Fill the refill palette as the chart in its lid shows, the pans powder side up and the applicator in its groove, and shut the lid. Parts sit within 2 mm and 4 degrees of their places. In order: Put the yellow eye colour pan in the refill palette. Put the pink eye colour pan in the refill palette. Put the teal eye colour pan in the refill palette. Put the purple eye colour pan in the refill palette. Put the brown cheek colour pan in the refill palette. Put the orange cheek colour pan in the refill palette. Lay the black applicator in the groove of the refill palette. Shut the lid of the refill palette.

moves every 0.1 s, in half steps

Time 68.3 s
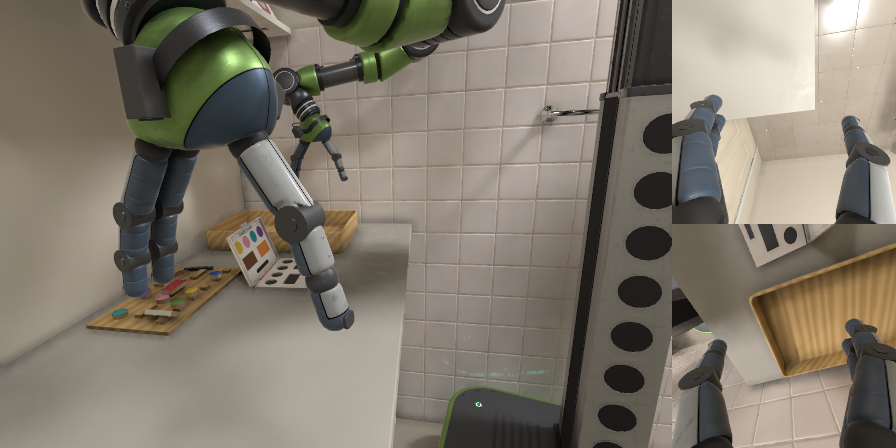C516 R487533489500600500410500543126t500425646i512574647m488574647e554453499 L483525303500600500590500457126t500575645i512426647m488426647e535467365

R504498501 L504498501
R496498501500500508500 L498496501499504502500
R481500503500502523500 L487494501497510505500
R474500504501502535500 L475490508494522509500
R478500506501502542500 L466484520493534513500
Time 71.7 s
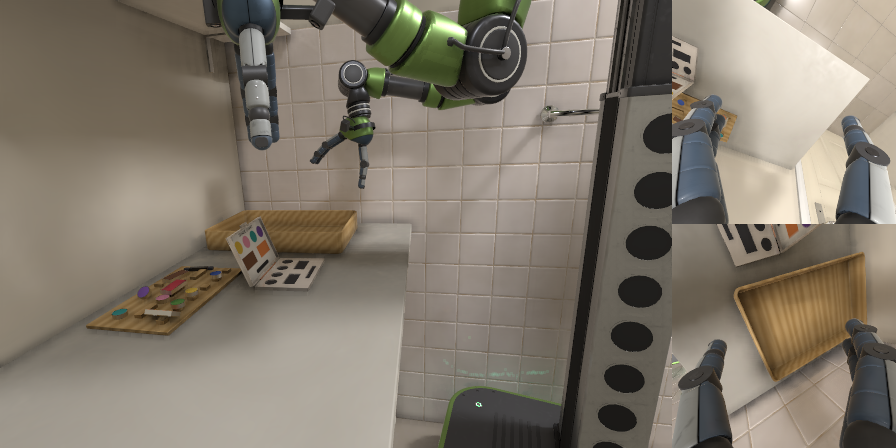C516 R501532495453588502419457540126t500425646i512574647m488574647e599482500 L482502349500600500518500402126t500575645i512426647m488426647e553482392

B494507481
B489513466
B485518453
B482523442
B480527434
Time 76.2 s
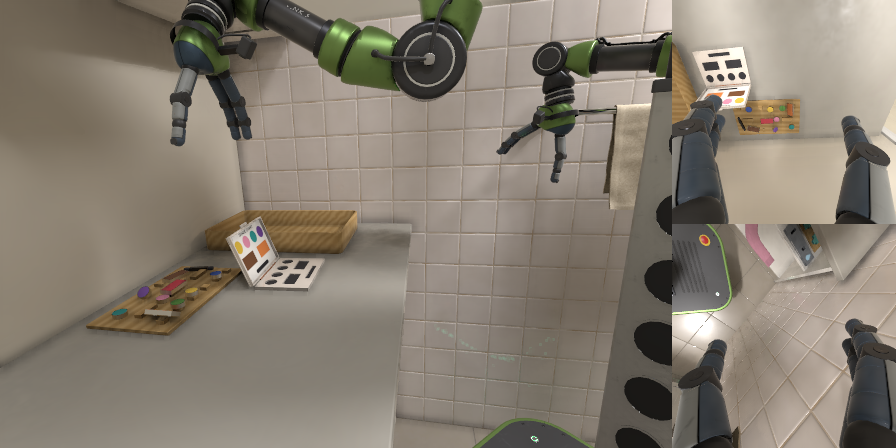C516 R623532482470591529444458572126t500425646i512574647m488574647e689473417 L453502395500600500466500406126t500575645i512426647m488426647e536482396

R606508449492510483500
R595506453491512485500
R581506459491512487500
R565504465492510490500
R541504478496508493500
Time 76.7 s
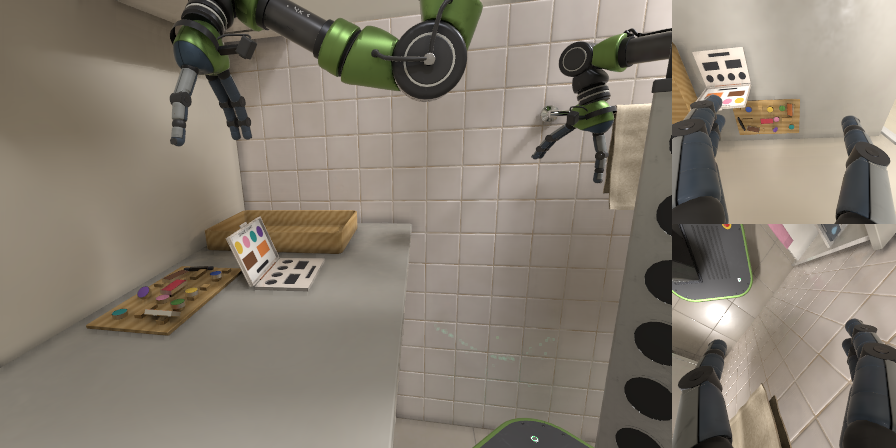C516 R641533474481595526446468578126t500425646i512574647m488574647e687464401 L453502395500600500466500406126t500575645i512426647m488426647e536482396

R522502487
hold
hold
hold
hold
R502500501
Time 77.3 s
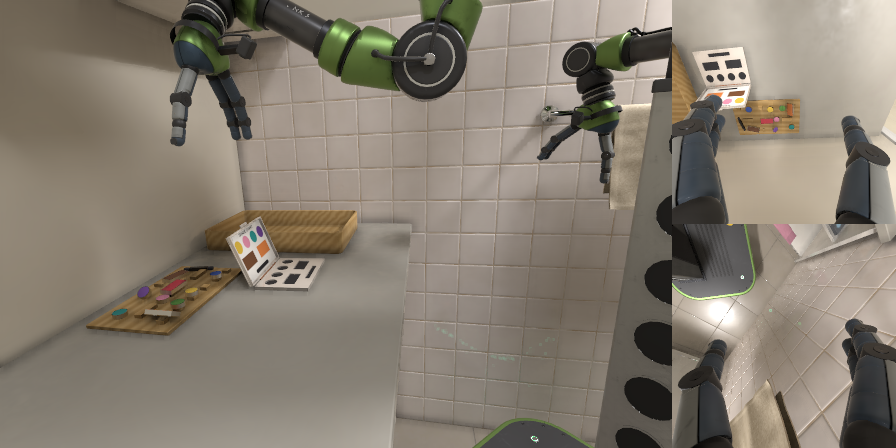C516 R643533473482595526447469579126t500425646i512574647m488574647e686463398 L453502395500600500466500406126t500575645i512426647m488426647e536482396

hold
hold
hold
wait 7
R502504501 L502504499
R502512501e500514500 L502512499e500512500
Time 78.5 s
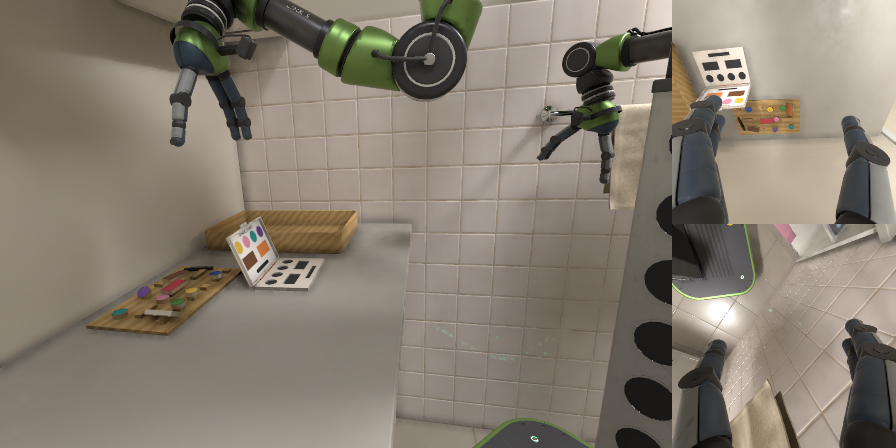C516 R642533473482595526447469579126t500425646i512574647m488574647e686463398 L453503395500600500466500406126t500575645i512426647m488426647e536482396

R502524501e500526500 L502522499e500524500
R502536499e500538500 L502534501e498538499
R502546499e500548500 L502544501e500546500
R502556499e500554500 L502556501e502554501
R502566501e499558502 L502566501e504558499
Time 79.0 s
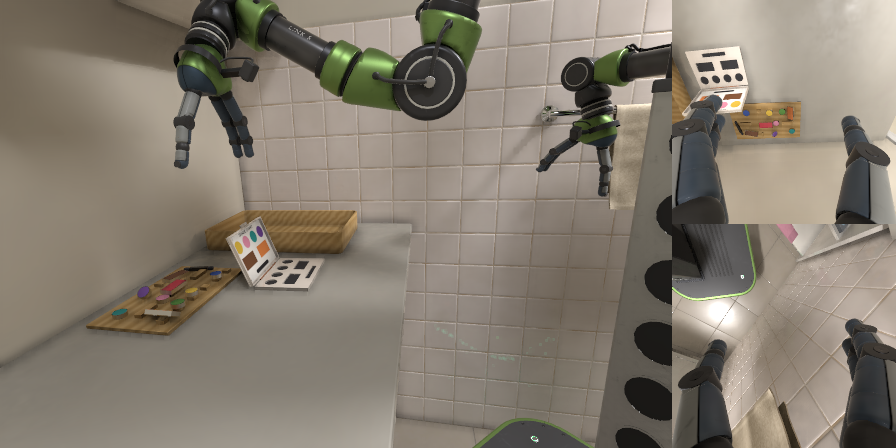C516 R643541473482595526447469579126t500425646i512574647m488574647e686470398 L453510395500600500466500406126t500575645i512426647m488426647e536490396

R502566501e499560502 L502566501e504558499
R502562501e499558502 L502560501e502558501
R502560501e499558502 L502558501e502558501
R502560499e499558502 L502556499e500556500
R502556499e500558500 L502554499e500556500
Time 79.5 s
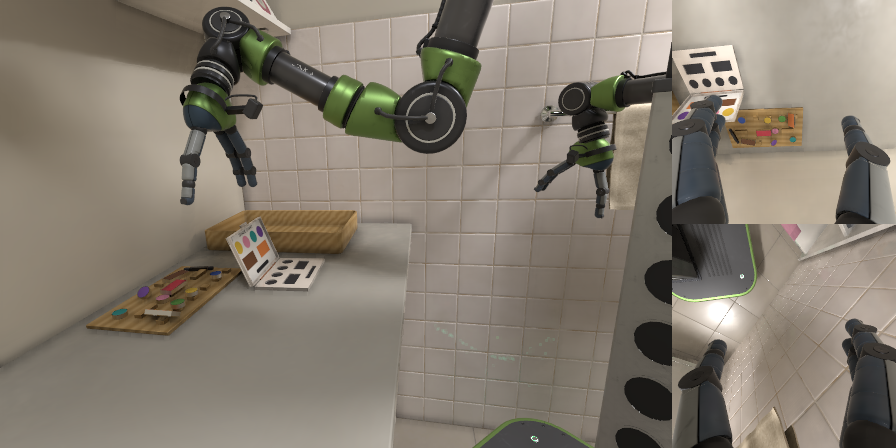C516 R643555473482595526447469579126t500425646i512574647m488574647e686482399 L453524395500600500466500406126t500575645i512426647m488426647e537501396

R502556499e500558500 L502554499e500556500
R502556501e500558500 L502556501e500556500
R502556501e499558502 L502554501e500556500
R502558501e499558502 L502556501e500556500
R502554501e502556501 L502554501e500556500
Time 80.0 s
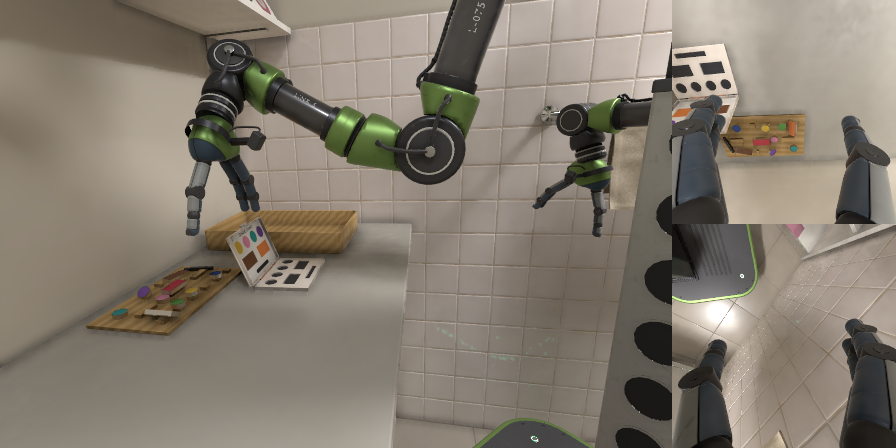C516 R643566473483595526447469579126t500425646i512574647m488574647e686493399 L453536395500600500466500406126t500575645i512426647m488426647e537513396

R502556501e500556500 L502556501e500556500
R502554501e500556500 L502552499e500556500
R502556499e500556500 L502554499e500556500
R501556498e502556501 L502554499e500556500
R501556498e502556501 L502554501e500556500
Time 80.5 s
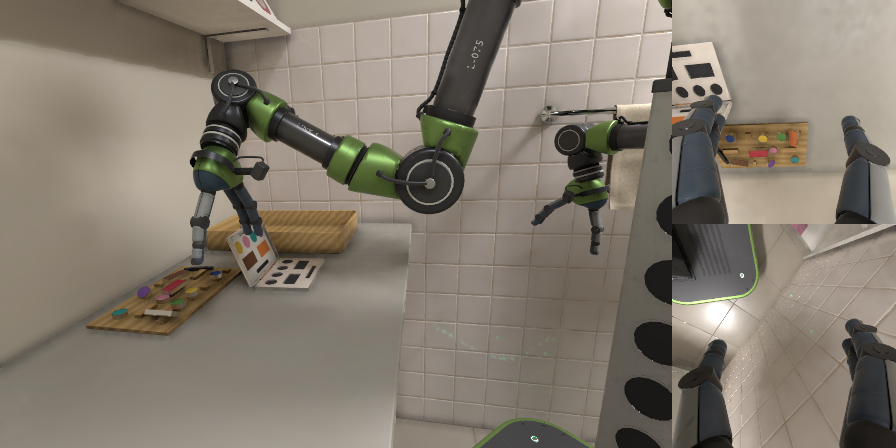C516 R643576473482595526447469579126t500425646i512574647m488574647e686505398 L453546395500600500466500406126t500575645i512426647m488426647e537524396

R502556501e499556502 L502554501e500556500
R502556501e499556502 L502554501e500556500
R502556501e499556502 L502554501e500556500
R502554501e500556500 L502554501e500556500
R502554501e500556500 L502552501e500556500
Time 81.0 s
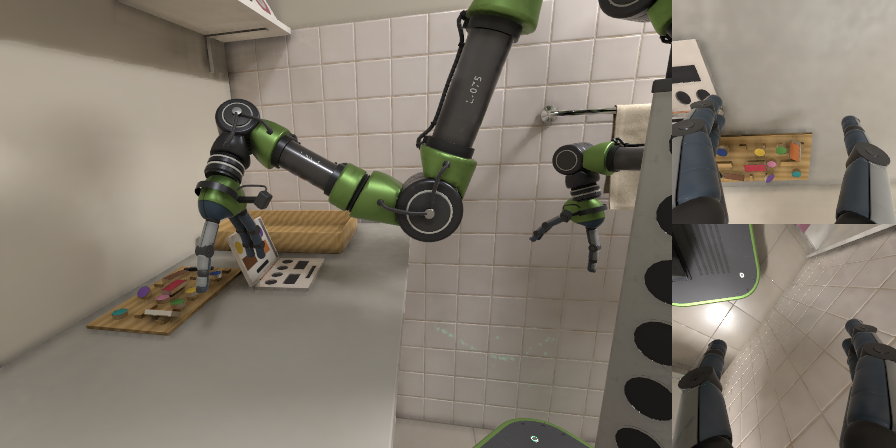C516 R643589473482595526447469579126t500425646i512574647m488574647e686516399 L453558395500600500466500406126t500575645i512426647m488426647e537536396

R502554501e500556500 L502554501e500556500
R502552499e500556500 L502550501e498556499
R501546498e502556501 L502544499e496556501
R501536498e502548501 L501534498e496546501
R500524500e500532500 L501524498e496532501
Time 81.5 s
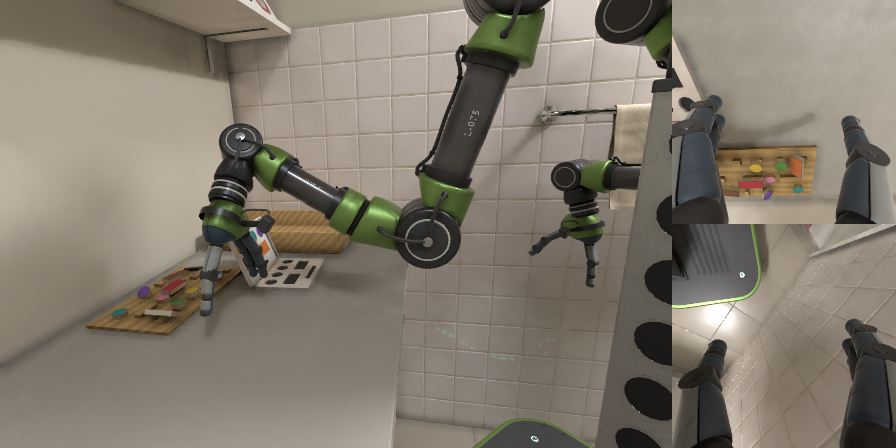C516 R643598473482595526447469579126t500425646i512574647m488574647e686527398 L454567395500600500466500406126t500575645i512426647m488426647e537547396

L500512500
R502506501
hold
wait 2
L494500507500502500500t500494500i500506500m500506500
L484500512500504500500t500488500i500512500m500512500
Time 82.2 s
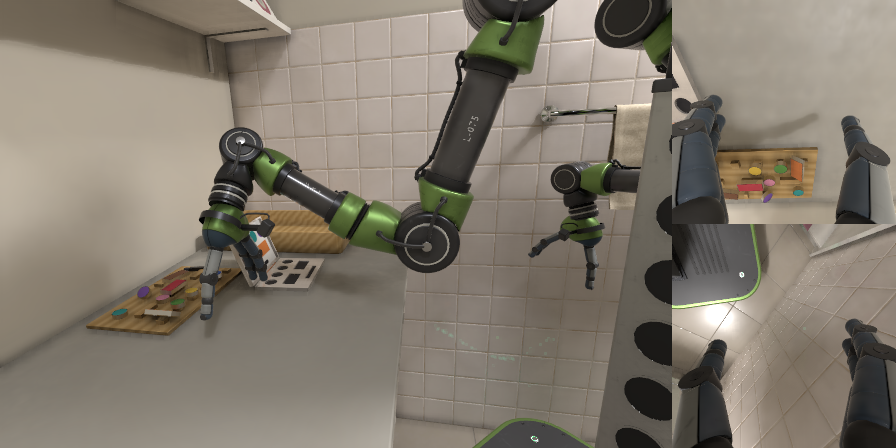C516 R643599473482595526447469579126t500425646i512574647m488574647e686529398 L453569395500600500466500406126t500575645i512426647m488426647e536549396

L476498519500506500500t500488500i500512500m500512500
L474498522500508500500t500489500i500511500m500511500
L474498522500508500500t500489500i500511500m500511500
L474500522500508500500t500489500i500511500m500511500
L474498522502508501500t500489500i500511500m500511500
